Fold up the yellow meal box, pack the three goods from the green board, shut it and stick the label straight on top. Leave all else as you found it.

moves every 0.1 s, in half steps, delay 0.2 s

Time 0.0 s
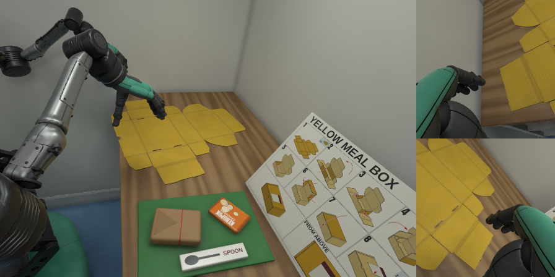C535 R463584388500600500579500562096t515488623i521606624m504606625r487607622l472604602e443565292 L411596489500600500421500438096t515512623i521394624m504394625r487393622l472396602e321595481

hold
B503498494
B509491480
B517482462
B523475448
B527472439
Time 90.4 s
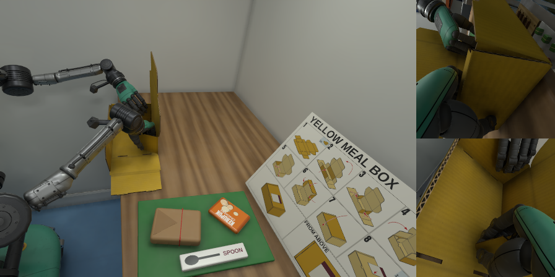C535 R459631414517598504495496600000t516544621i521558625m505554623r488554622l477554609e415604318 L445627462563578502472520594008t515462623i521439624m504438625r488436622l473435610e333606463

Li500512496m501509496
Li500511496
L503502505501498503500
L503502505509498505500
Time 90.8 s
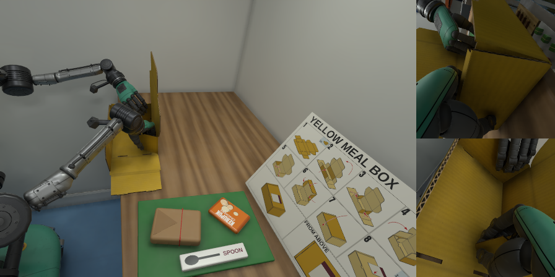C535 R459631414517598504496496600000t516544621i521558625m505554623r488554622l477554609e415604318 L445627462563578502472519594007t515462623i521441624m504439625r488437622l473435609e333606463

L503504503515498505500
L504504501517498506500
L504504501517498506500
L504504501519498506500
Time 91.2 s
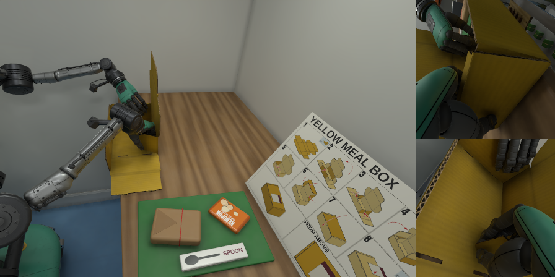C535 R459631414517598504496496600000t516544621i521558625m505554623r488554622l477554609e415604318 L445627462560579511472509595007t516462623i521440624m504439624r488439622l473438609e333604464

L503504503510498503500t503471485i499513495m500509497
L503504503494500500500
L503504505482500496500
L502502507478498495500
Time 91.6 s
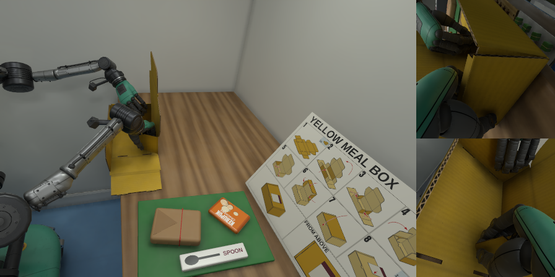C535 R459631414517598504496496600000t516544621i521558625m505554623r488554622l477554609e415604318 L445627463559579517471501596004t516460623i520442623m504441624r488440621l473440609e333603465

L502502507477498495500
L504502508477498495500
L504502508480498496500e497502497
Lt504472486i500510497l500506499
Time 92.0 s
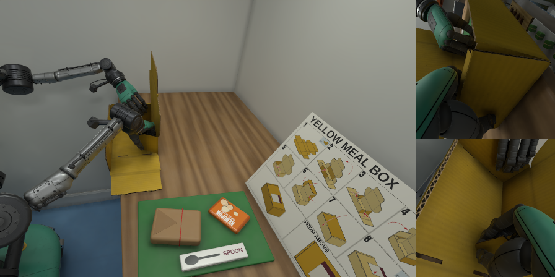C535 R459631414517598504495496600000t516544621i521558625m505554623r488554622l477554609e415604318 L445627463562579505472516595004t515461623i520442623m504440624r488438622l473436609e333605463

hold
hold
hold
L505506504504498499500t504476489i500507497m500507497
L504512501516498501500t504478491i500506498m500506498
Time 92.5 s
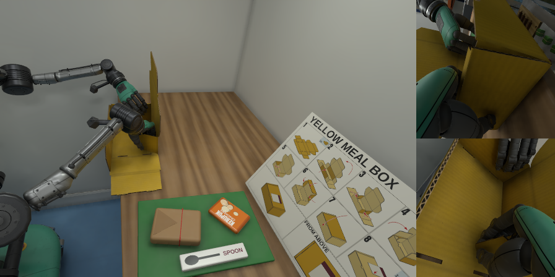C535 R459631414517598504495496600000t516544621i521558625m505554623r488554622l477554609e415603318 L445627463563578501472521594004t515461623i521443624m504440625r488438622l473434610e333605463

L504518501525498502500t503480492i500505498r500506498l499507499
L504522501528498503500t503482493i500505498
L504522501523498501500t503484494i500505498
L504524501513498500500t503485494m501505498l502505499
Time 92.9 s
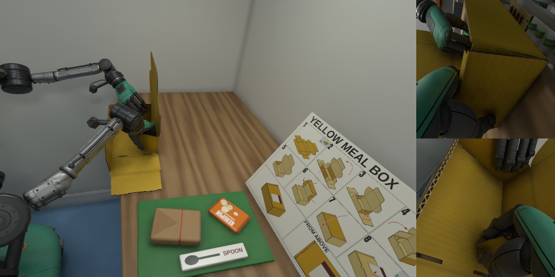C535 R459631414517598504496496600000t516544621i521558625m505554623r488554622l477554609e415603318 L445627463563577512472508596004t515460623i521441624m504440625r487439622l472438610e331604464

L505524504504498499500
L504524506t503486495
hold
hold
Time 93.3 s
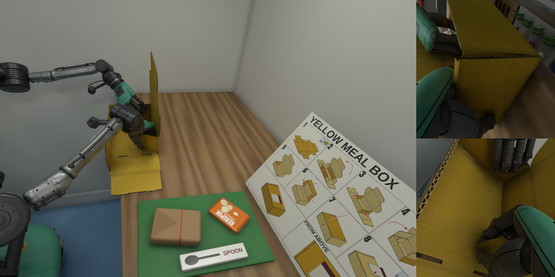C535 R459631414517598504496496600000t516544621i521558625m505554623r488554622l477554609e415603318 L445628463564574520471500596004t515460623i521441624m504440625r487440621l472440609e330604464

L504524506
R499538496t502517492i499488496m500497499l497501500
R502520501t500505498i500496499m500499500l499500500
R505494504t500499500i501500500m500501500r500501500l500501500
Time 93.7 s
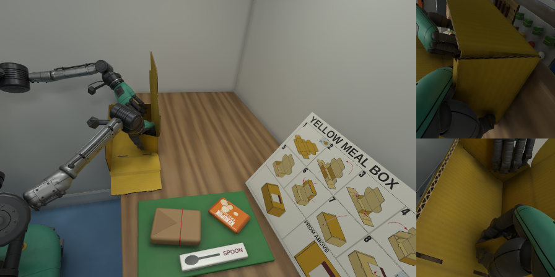C535 R459631414517598504496496600000t516544621i521558625m505554623r488554622l477554609e415603318 L445628463564574520471500596005t514460623i521441624m504440625r487440621l472440609e330604464

R506456502499500502500t500499500i501501500r500502500l500502500 L503524505
R504414501507502498500t500499500i500502500m500502500r500503500l500503500 Lt503485494m500504499r501502500l501501500
R501398492t500498500i500502500m500502500r500503500l500503500
R494410486502504501500t499491501i500506500m500507500r500508500l500507500
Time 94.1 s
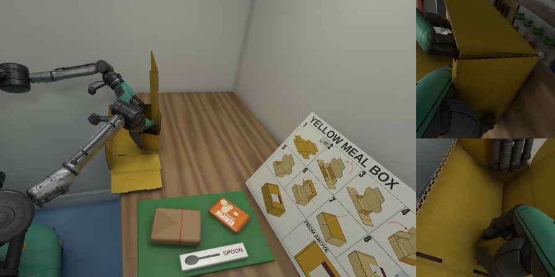C535 R460627414515599503495498600000t517542622i521560625m504555624r488555622l477555609e417602319 L445628463564574520471500596005t514460623i521441624m505441624r487441621l472442609e329604465

R486448491503516503500t499481502i500512500m500513501r500514500l499512501 L502520501499500502500
R475484505504528506500t499478502i500516500m500514501r500518500l497517501 L502522501
R462500513506536508500t499482501i500514500m500515501r500512500l498514501
R453500516506536506500i500507500m500511500r500510500l498511500 L502522501
